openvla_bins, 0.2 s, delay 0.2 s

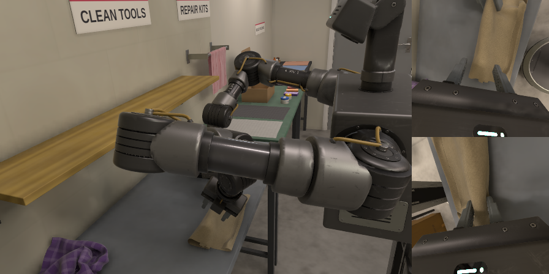R 57 209 1052, 14 99 3, -89 11 44, 27. L 26 214 890, -23 58 78, 84 52 -14, 56. Base. Camera 637, -8 -92 -38

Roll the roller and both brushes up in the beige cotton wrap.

128 125 126 122 134 115 52 128 129 130 129 126 133 129 128 128 128
